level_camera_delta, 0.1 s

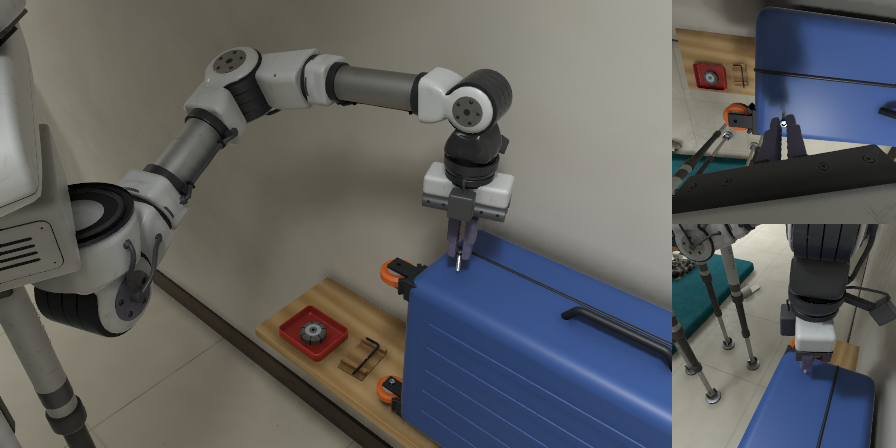R 169 494 649, 1 100 1, 92 0 -40, 9. Base. Camera 878, -1 57 82, 100 2 0

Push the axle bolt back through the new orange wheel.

R486496504499477500491 B500500500
